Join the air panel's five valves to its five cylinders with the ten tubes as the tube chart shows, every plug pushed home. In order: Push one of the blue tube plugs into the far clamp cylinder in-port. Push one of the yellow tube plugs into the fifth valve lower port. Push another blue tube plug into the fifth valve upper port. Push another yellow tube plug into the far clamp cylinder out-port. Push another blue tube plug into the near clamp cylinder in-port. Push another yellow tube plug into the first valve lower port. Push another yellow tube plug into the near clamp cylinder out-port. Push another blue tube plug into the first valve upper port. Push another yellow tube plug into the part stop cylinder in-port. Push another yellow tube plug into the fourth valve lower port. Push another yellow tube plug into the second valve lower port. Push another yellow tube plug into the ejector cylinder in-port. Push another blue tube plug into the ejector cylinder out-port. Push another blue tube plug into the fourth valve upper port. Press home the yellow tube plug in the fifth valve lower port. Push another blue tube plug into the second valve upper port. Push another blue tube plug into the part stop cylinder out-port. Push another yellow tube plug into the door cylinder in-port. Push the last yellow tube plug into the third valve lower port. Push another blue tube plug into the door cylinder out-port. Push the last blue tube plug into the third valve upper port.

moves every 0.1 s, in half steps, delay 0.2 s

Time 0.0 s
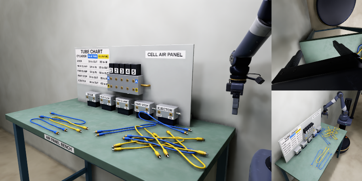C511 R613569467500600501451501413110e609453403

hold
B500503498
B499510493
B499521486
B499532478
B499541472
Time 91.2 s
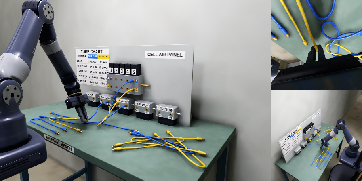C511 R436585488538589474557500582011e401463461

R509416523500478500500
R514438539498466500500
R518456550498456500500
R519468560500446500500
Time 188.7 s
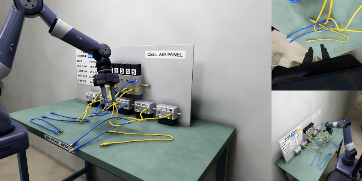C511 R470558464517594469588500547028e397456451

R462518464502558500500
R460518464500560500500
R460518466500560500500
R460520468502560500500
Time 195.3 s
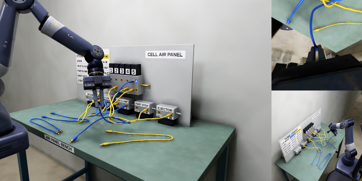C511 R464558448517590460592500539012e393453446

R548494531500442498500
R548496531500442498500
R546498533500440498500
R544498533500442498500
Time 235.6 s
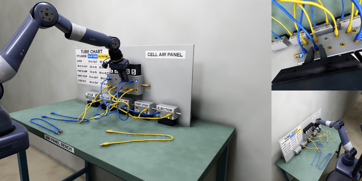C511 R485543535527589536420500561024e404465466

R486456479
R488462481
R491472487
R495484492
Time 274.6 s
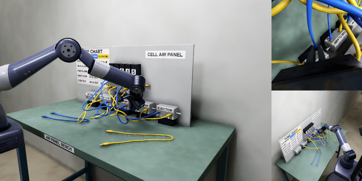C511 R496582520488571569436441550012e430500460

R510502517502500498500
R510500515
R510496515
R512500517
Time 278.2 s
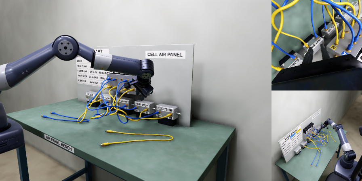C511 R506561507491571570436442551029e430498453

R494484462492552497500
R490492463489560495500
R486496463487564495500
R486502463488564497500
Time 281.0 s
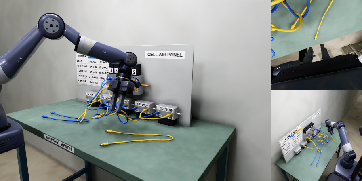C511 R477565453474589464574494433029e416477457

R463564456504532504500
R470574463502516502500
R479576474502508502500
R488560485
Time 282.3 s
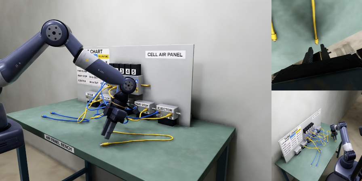C511 R467589442460589478550501413029e424485447

R502530496498494500500
R502534496500494500500
R500530496
R498520498
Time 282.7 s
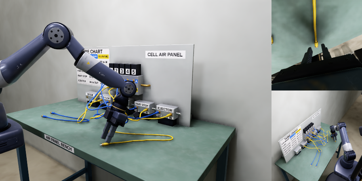C511 R468594441461589476553500415034e425487448

R498510500
hold
hold
R498502500500498500466
hold
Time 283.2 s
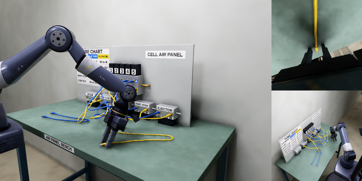C511 R468597441461589475554500416034e427490448

hold
hold
hold
hold
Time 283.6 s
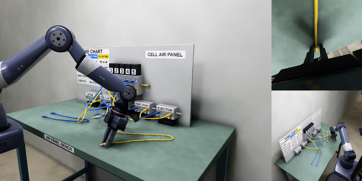C511 R468597441461589474555500416016e427490448

hold
hold
R498490500
R496476500
R496454500500498500500
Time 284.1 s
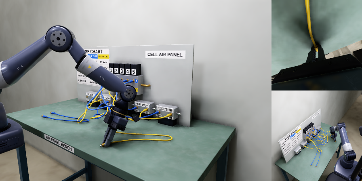C511 R468597441461589475555500416011e427490448

R490438505500492500500
R481426512500480500500
R470428519500468500500
R461434530500456500500
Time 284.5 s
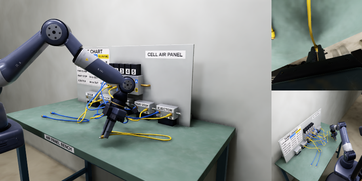C511 R467587442463589473558500419011e423484448

R454446535500448500500
R450456538500442500500
R448462540500440500500
R448472540500442502500
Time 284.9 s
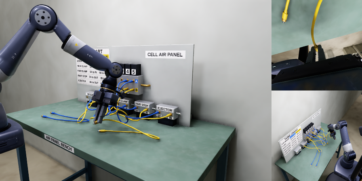C511 R458574449475589462583500444011e411470453

R450478540500442502500
R452484541502442500500
R450486544502442500500
R445484548500446500500
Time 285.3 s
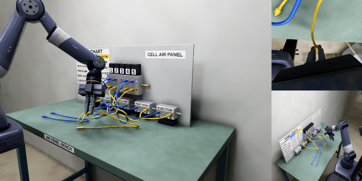C511 R447568458493589454599500486011e396460459

R444482554500452500500
R450482562500454502500
R457480569500454502500
R470480574502450502500
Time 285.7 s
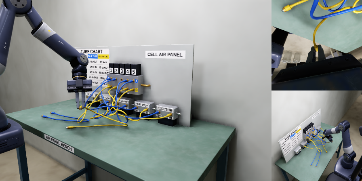C511 R436565469512588455597500525011e381453461

R484480574502446502500
R490478577500442502500
R491478581500440500500
R490480579502440500500
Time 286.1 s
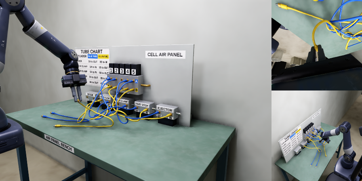C511 R430560486528589463579500561011e372450462

R490480579502442502500
R491478581502440502500
R489478582502440500500
R489482582502440500500
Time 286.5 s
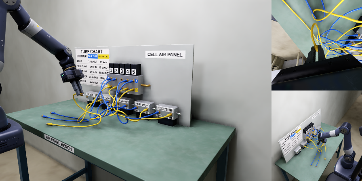C511 R428556504541589479545501589011e367449463

R487486582500440500500
R487496582500440502500
R485506582502440502500
R486518580502440502500
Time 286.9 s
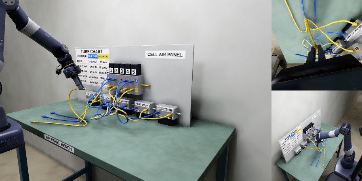C511 R425552522546589499501501600011e364449464

R485526580502440500500
R483530580502440500500
R483532580500442502500
R481536585500446502500
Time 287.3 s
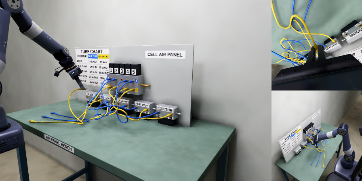C511 R422556540542589519457501590011e365451469

R481540589502452502500
R483544588502466500500
R487548586502478500500
R494550575500488502500
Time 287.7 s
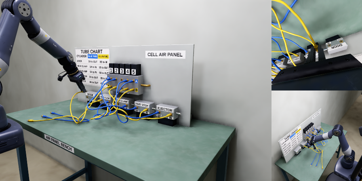C511 R418565559531589533427500568011e370457480

R502552560
R510548541502498500500
R515542527
R513528513
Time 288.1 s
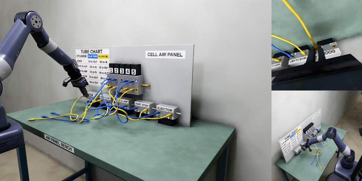C511 R417576575528589535421500562011e374467494

R509518507
hold
hold
hold
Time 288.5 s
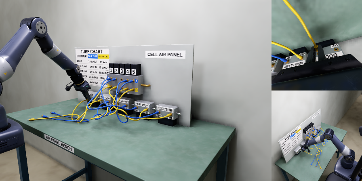C511 R420582578528589536421500561011e376473499

R500498498
hold
hold
R502498498
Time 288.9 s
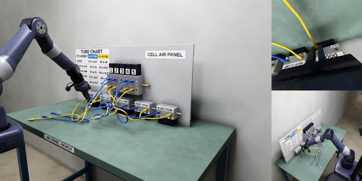C511 R420582578528589536421500561011e376473499

hold
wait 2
R502498502
R507498505
R509498509502498500500
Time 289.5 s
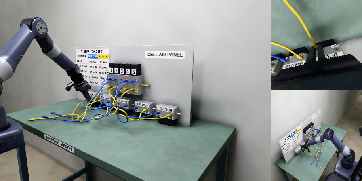C511 R420582578528589536421500561011e377474499

R511498513
R514498515502498498500
R511498513
R511496513
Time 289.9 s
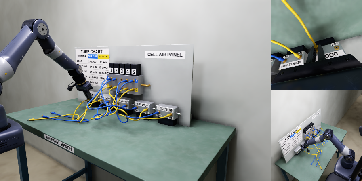C511 R422582581528588537420500561011e378475500

R512496515
R514498515
R514498517
hold
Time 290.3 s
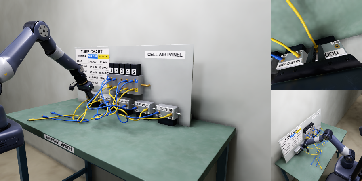C511 R424582583528589536420501560011e379477502

hold
hold
hold
R502498502
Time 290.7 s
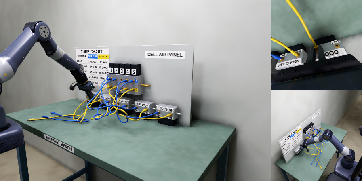C511 R424582583528589536420500560012e379478502

R497498494
hold
R497498494
hold
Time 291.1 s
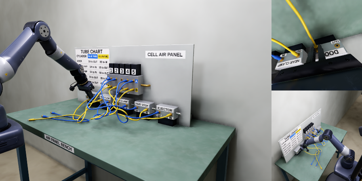C511 R424582583529588538420500560012e379477502

hold
R498498496500500500517
R500496496
R497488494
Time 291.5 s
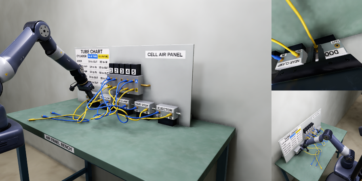C511 R424582583529588538420500560012e379477502

R493478491
R488464483
R486456479
R488460481
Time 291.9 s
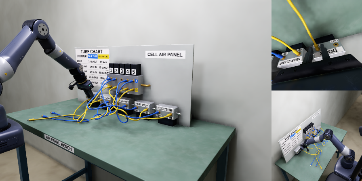C511 R423579582529588538420500560029e378475500

R493472487
R497484492
hold
hold
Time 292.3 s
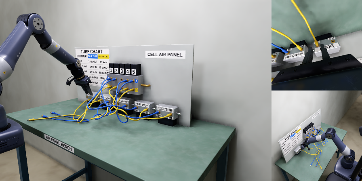C511 R421572579529588538420500560029e375470496

R497492494
R493482491
R488468483500498500500
R484458478500494500500
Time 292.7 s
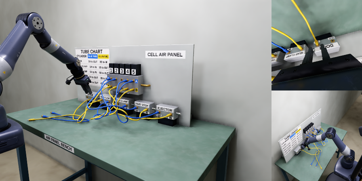C511 R421571579529588538420500560029e375469495

R475452473500484502500
R464458468500472502500
R458468464500458500500
R454482465498448500500
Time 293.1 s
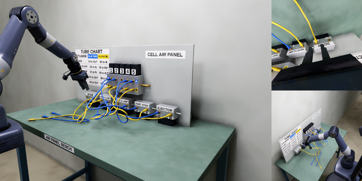C511 R416562574525588540415500553029e372463489

R450492463498442500500
R448498463500440502500
R448502461500438502500
R450504461500440500500
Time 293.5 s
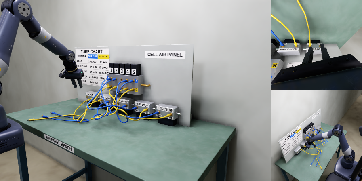C511 R405559566508588546401500517029e369457480

R447508459500438500500
R449508459500440500500
R451508459500440500500
R449510457500438500500
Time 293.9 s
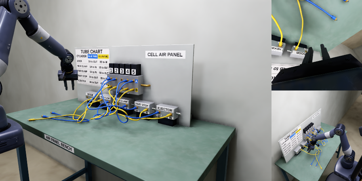C511 R394560558487588545404500472029e369455475

R449512457498440500500
R451514457498442500500
R451514455500440500500
R451514455500438502500
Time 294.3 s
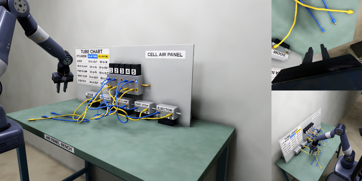C511 R383563550470589534426500433029e369454474

R453514455500440500500
R453516455500440500500
R455518453500440500500
R455520453498442500500
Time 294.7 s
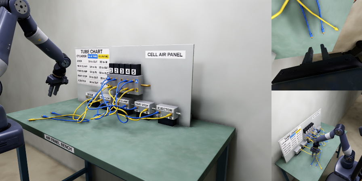C511 R372566540458589517463501407029e369455476

R450524451498446500500
R446532447500450500500
R446544447500462500500
R448554449500474500500
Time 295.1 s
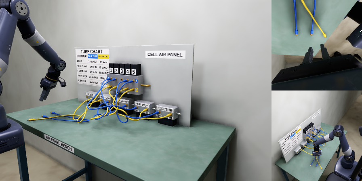C511 R362571530455589498504500400029e367456479

R457558458500486500500
R471556471
R486542485
R497524494
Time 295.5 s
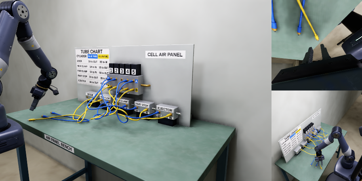C511 R351583521456589490522500402029e364458484

R500512498
hold
hold
hold
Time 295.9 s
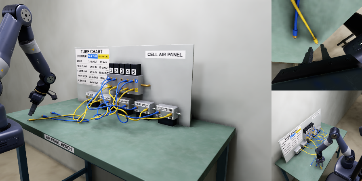C511 R350589520456589490522500402029e364461489

R502508496500494500500
R504518496500490500500
R504530496500490500500
R502534496502490500500
R502528498
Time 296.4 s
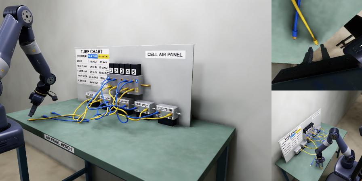C511 R350591519456589488525500403029e365462491

R502520498500498500500
R500510498
R500502498
hold
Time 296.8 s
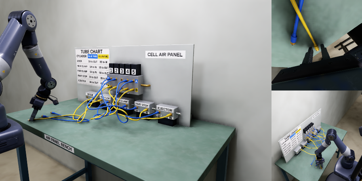C511 R351597519457589487530500404029e366467496

hold
R500498498500500500471
hold
hold
hold
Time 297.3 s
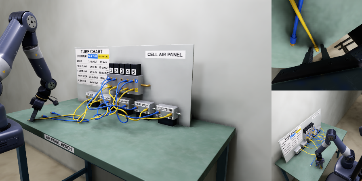C511 R351597519457589486530500404023e366467496

hold
hold
hold
hold
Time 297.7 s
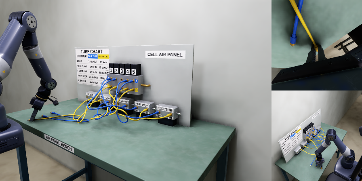C511 R351597519457589486530500404011e366467496

R502488498
R502476498
R506458499500504500500
R514444500500510500500
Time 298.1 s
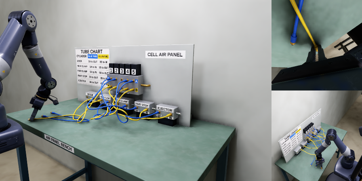C511 R351596519457589486530500404011e366466495

R528440503500522500500
R543442505500534500500
R559448510500546500500
R570456511500554500500
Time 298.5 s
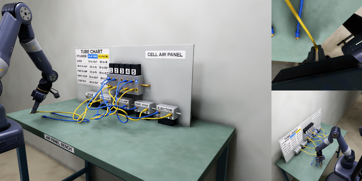C511 R355584520456589492518500402011e366460486

R576460512500558500500
R576460512500558500500
R576460512500558500500
R578462512500558500500
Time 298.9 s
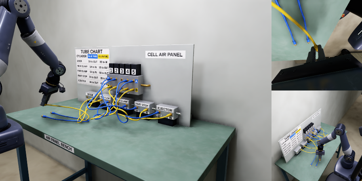C511 R371574522456589510477500403011e370454475

R580462512500558500500
R580462512500558498500
R580460512500558498500
R581460509500558500500
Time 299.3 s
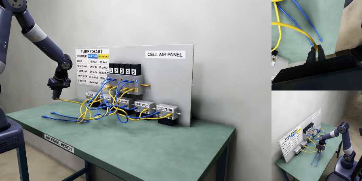C511 R388566525464589528438499422011e372452466

R581462509500558500500
R581462509500558498500
R579462508500558498500
R583464507500560500500
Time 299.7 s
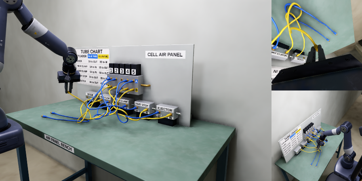C511 R406557527479589541410499456011e371450460

R585468507500560500500
R583472505500558498500
R581476505500558498500
R583478505500560498500
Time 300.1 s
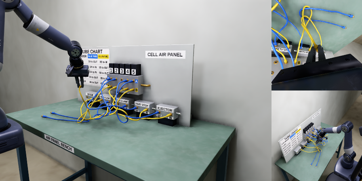C511 R424550529499589546400499499011e371449457

R585480503500558500500
R587482503500554500500
R591482502500544498500
R597484504500536498500
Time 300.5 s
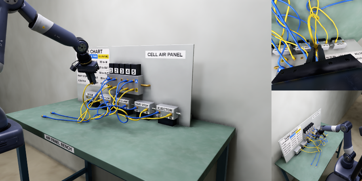C511 R442545530518589542409499541011e374450459

R591494506500522500500
R581510509500512500500
R562530515
R542544518
